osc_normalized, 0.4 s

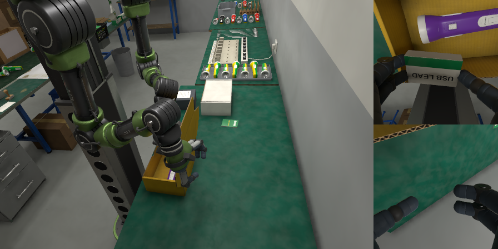R 382 -247 242, 37 42 -82, 13 86 50, 43, tips 0 -30 129, 12 30 131, -12 30 130. L 192 -35 140, -5 10 -99, -26 -96 -8, 65, tips 0 37 136, 12 -45 147, -12 -44 144. Base. Camera 498 -704 796, -23 74 -63, 97 21 -11

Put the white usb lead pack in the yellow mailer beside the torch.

[0.002, -0.002, -0.001, 0.000, 0.000, 0.000, 0.32, 0.000, 0.000, 0.000, 0.000, 0.000, 0.000, 0.000, 0.000, 0.000, -0.040, -0.225, -0.051, -0.037, 0.196, 0.264, 0.21, 0.000, 0.000, 0.000, 0.000, 0.000, 0.000, 0.000, 0.000, 0.000, 0.000, 0.000, 0.000]
